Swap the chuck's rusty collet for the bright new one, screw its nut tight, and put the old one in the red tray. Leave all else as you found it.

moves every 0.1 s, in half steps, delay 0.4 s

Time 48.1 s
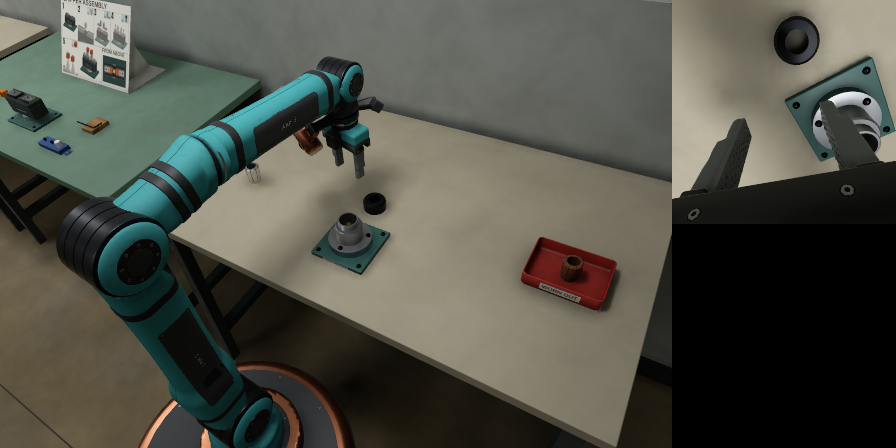C545 R485687480501600499568499427061

R364528577502472502500
R364528577502472502500
R364528577500474502500
R366528577500474502500
R374528574500480502500
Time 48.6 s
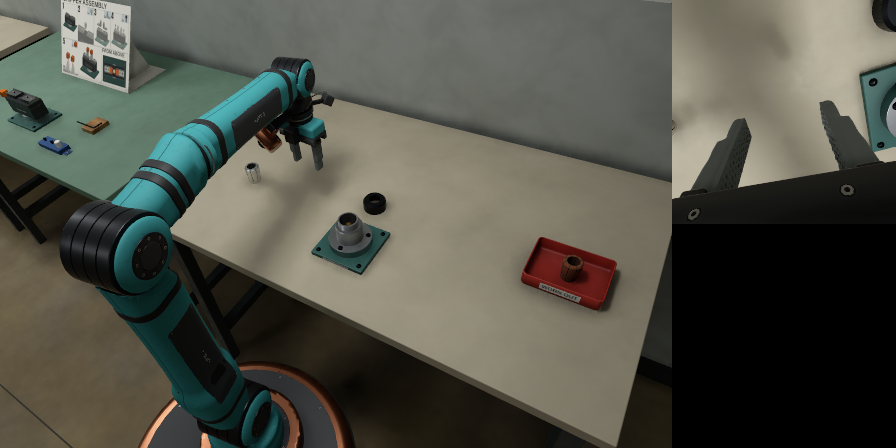C545 R459692495501600499580499440061

R384524566502484502500
R399520557
R417516548
R444510533
R469506518
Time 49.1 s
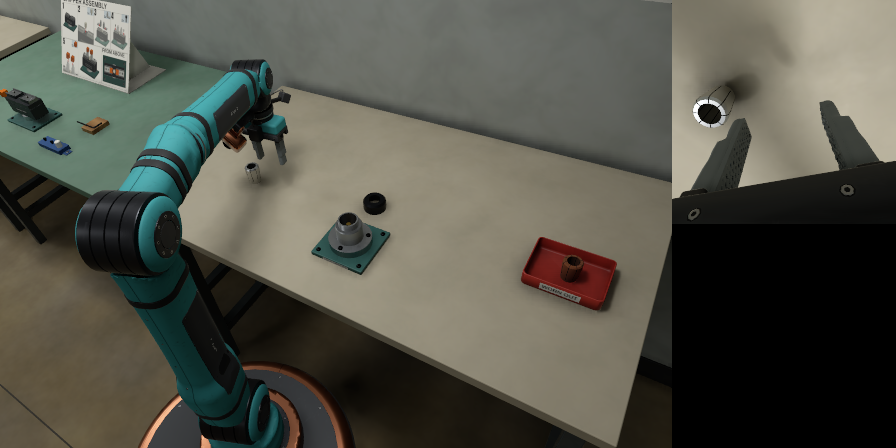C545 R435698510501600499589499454061

hold
hold
hold
hold
hold
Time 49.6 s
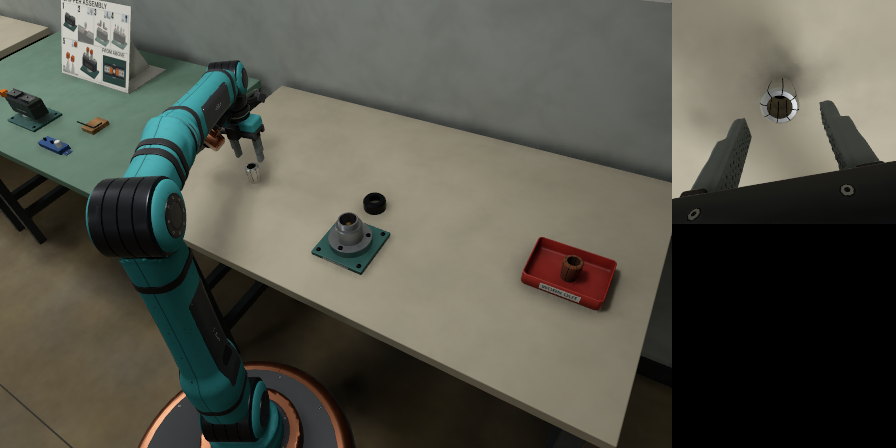C545 R422701517500600499590500456061

hold
R502498496
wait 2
R502518494
R500540494
R500552494
R500552496
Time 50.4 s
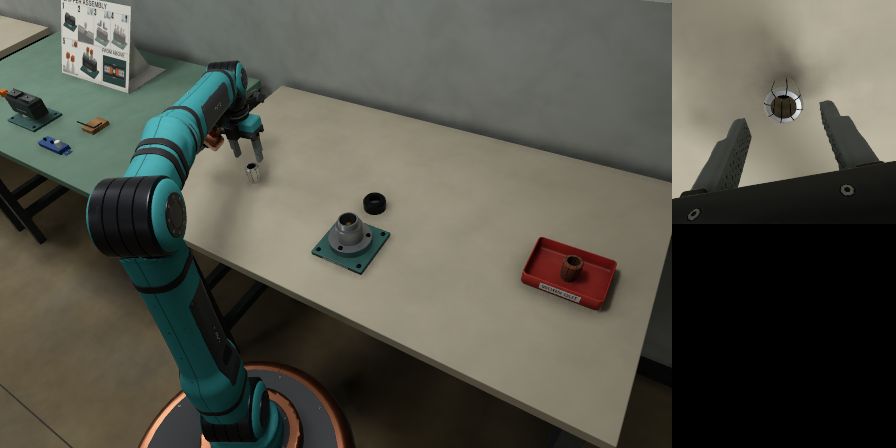C545 R422701517500600500590500456061

R500536496
hold
hold
hold
R500500498500500500460
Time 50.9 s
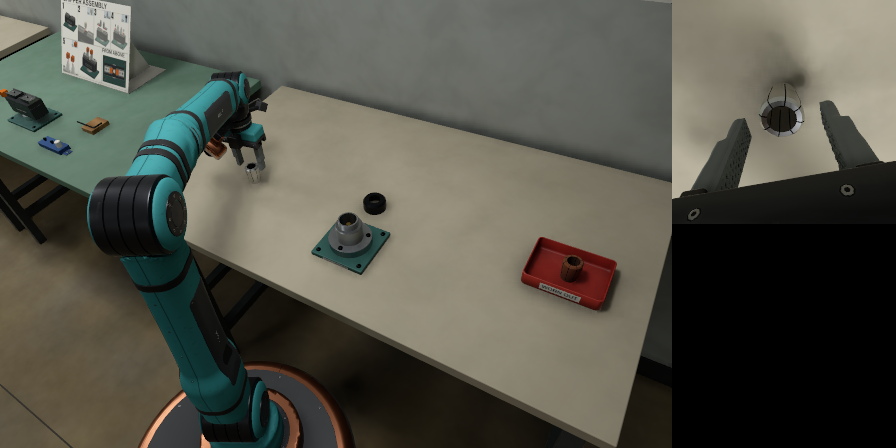C545 R422709517500600499590500456061

R500498498500500500460
R500498498500500500460
R500498498500500500490
R500498498500500500490
R500498498500500500490
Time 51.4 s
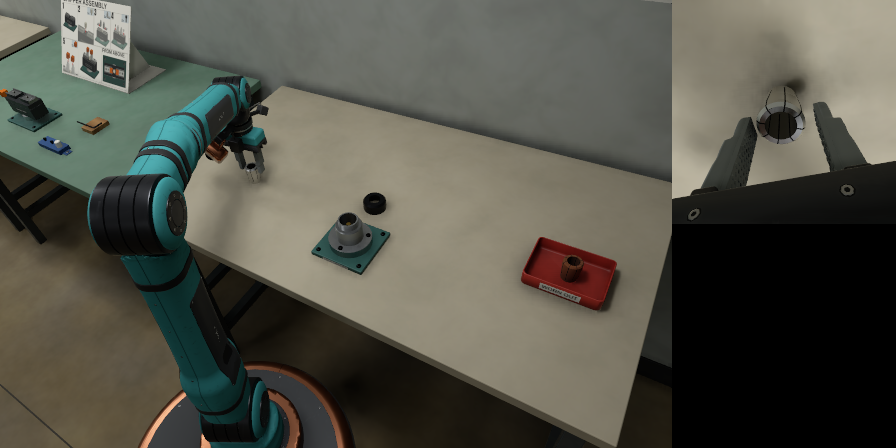C545 R422710517500600499590500456038

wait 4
R500470498
R502438496
R504400492500504500500
R513376485502510500500
R532376464500518500500
R555390441500524500500
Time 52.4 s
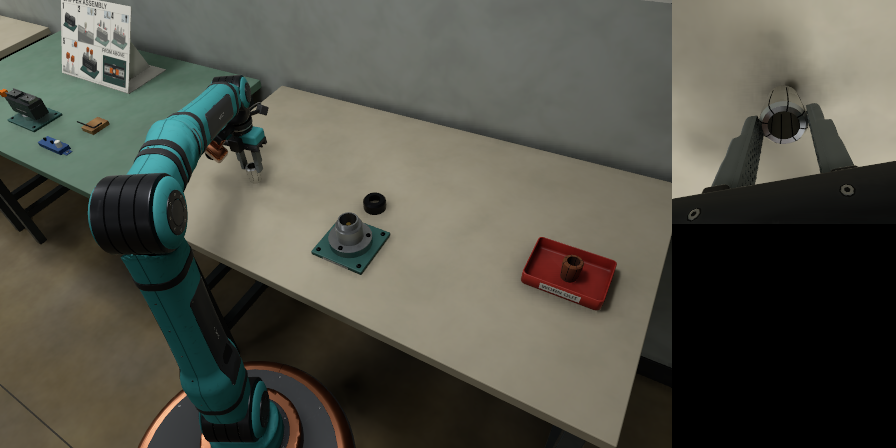C545 R422708517500600499590500456039

R576420418500526500500
R591448405500528500500
R598470395500528498500
R602482391500528498500
R604488389500528498500
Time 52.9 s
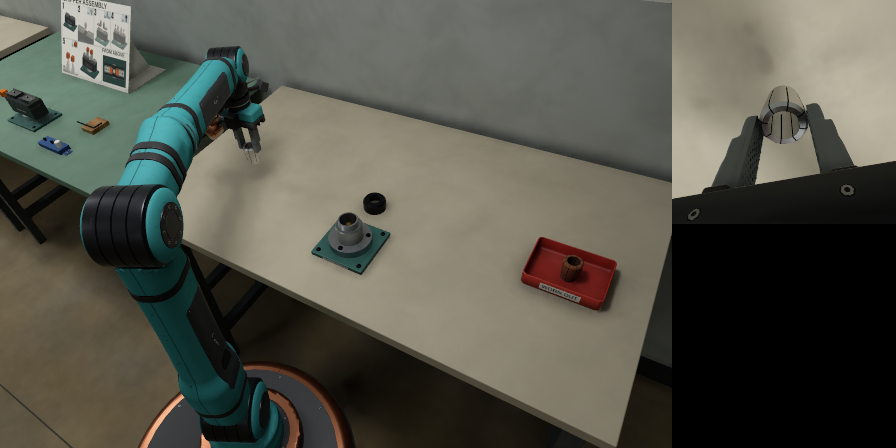C545 R428687510499600499585500447039

R604488387500528498500
R604488387498530498500
R604488387498530498500
R604490389498530498500
R604490389500528498500
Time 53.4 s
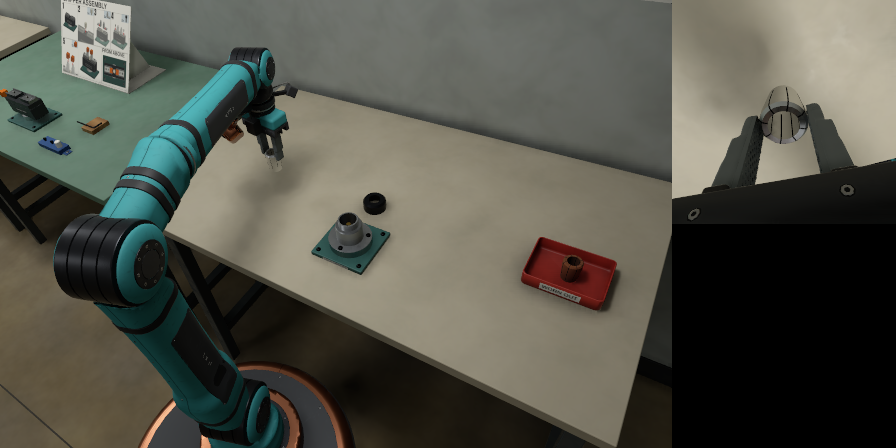C545 R447683490499600500574501432039

R602488389500528498500
R602488389500528498500
R598488393498526498500
R593492399498524498500
R581500412
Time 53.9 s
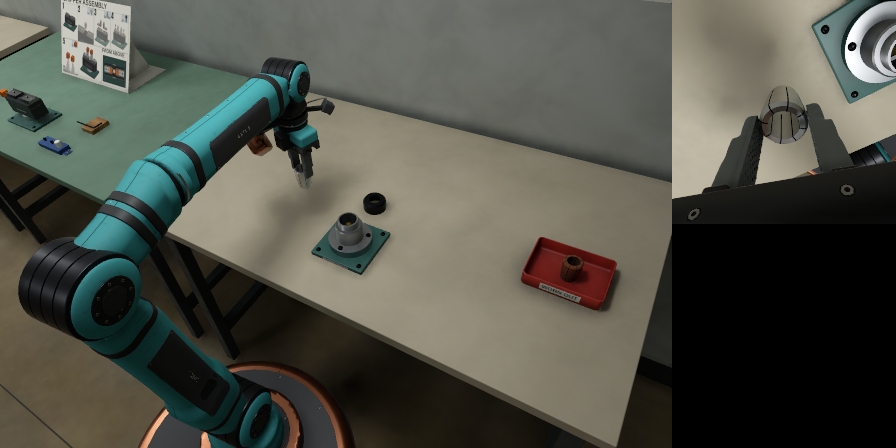C545 R467681469499600500560500420039

R566510427
R547524450
R528534469
R513530485
hold
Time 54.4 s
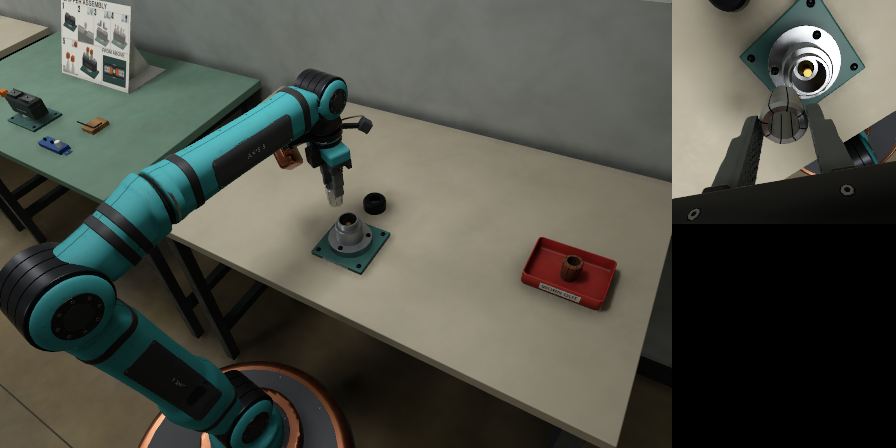C545 R484681451500600500548500412039

R500506496500500500500
hold
hold
hold
hold
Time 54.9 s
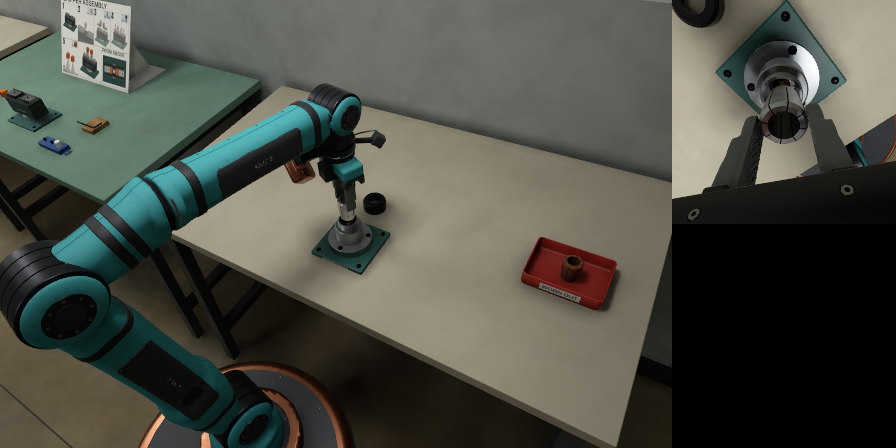C545 R487686447500600499548499412039

hold
R498498500
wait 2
R498518500
R498540500
R498556500
R498556500
R496546500
R496534500
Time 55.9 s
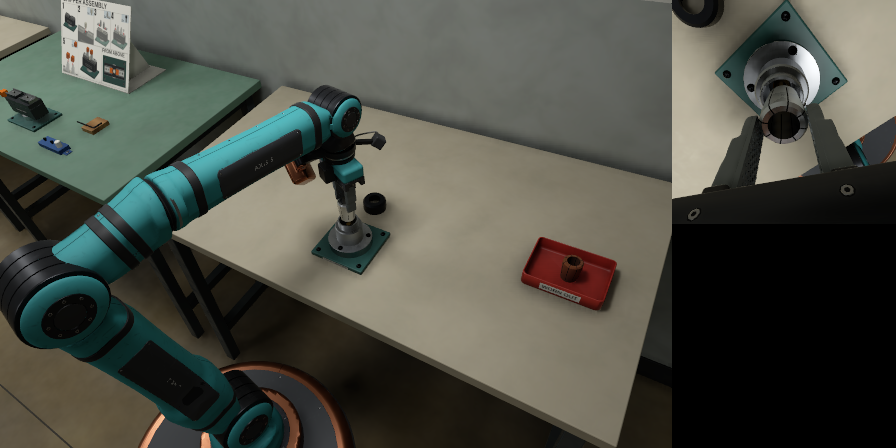C545 R487688448500600499547499412039

hold
R498508498
hold
hold
hold
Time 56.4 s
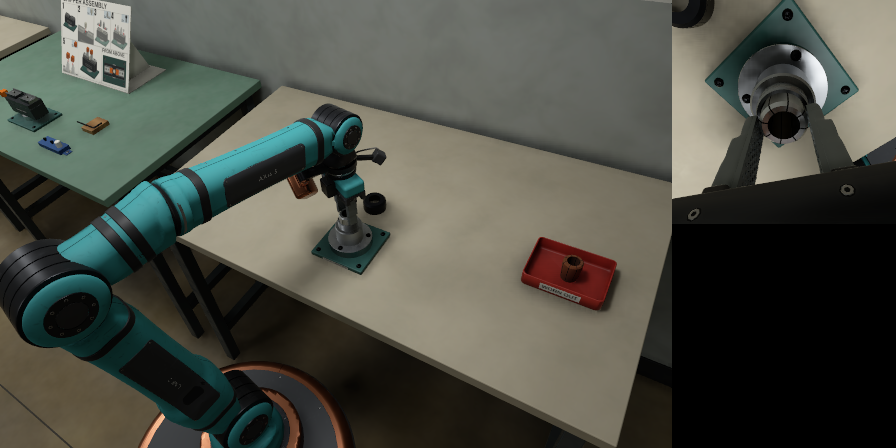C545 R487697448500600499548499412039

R498498498500500500522
hold
hold
hold
R500494500
R500470500500502500500
